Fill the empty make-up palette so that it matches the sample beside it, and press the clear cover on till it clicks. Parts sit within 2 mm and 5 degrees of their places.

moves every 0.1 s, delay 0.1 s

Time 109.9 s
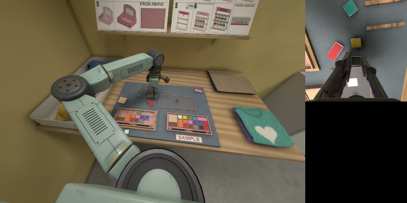C549 R503621371500600500524500597023e437560309

R492494470500497500500
R490496460500497500500
R488497452499496500500
R487498449499496500500
R486500448499496500500
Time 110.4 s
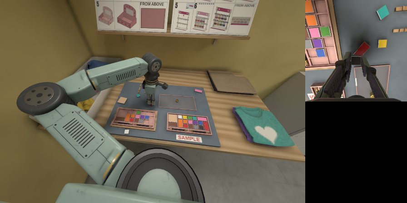C549 R498619352500600501519499598023e428557297

R487501450499496500500
R488501454499496500500
R490502461498497501500
R493503471498498500500
R495504480
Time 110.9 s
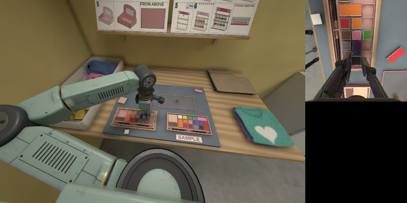C549 R492619328500600501513499599023e419556276

R497505487500499500500
R499506493
R500507498
R500505500
hold
